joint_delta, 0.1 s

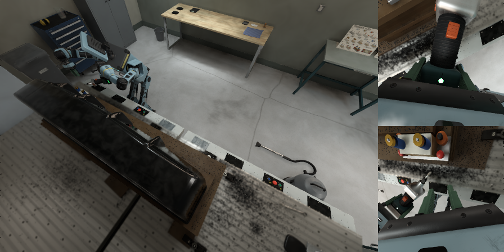R joints 145 39 -79 91 115 -97 43, 509 -154 407, 10 30 -95, 30 -92 -26, 32. L joints 133 27 -68 125 -80 97 -119, 377 45 319, 24 -20 -95, -64 -77 0, 70. Torso joints 362. Base. Camera 936 1483 1383, -43 -25 -87, -50 86 1

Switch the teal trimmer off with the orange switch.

R524485485492520457592500 L503501504502501500501490 B500500500
